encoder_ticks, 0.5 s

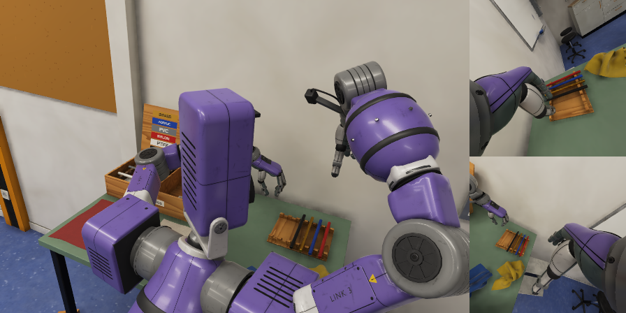R joints 34 140 53 94 -52 91 -139, 376 -189 458, 0 0 -100, 100 0 0, 96, tips 15 -12 123, 21 106 124, 4 106 125, -13 107 122. L joints 127 41 -79 87 109 -60 -22, 590 63 162, 7 -16 -99, -40 90 -17, 18, tips 15 -30 125, 21 -63 126, 4 -63 126, -12 -64 122. Torso joints 329. Base. Camera -312 -315 787, 76 46 -46, 54 -84 6
2431,3642,2648,3119,1460,3078,465,96,15,-12,123,21,106,124,4,106,125,-13,107,122,3497,2516,1145,3039,3289,1370,1796,18,15,-30,125,21,-63,126,4,-63,126,-12,-64,122,329,0,0,2048

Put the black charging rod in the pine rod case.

2430,3639,2647,3124,1460,3076,467,96,15,-12,123,21,106,124,4,106,125,-13,107,122,3432,2314,1161,2830,3332,1355,1604,19,15,-29,125,21,-64,126,4,-62,126,-12,-64,122,330,0,0,2048
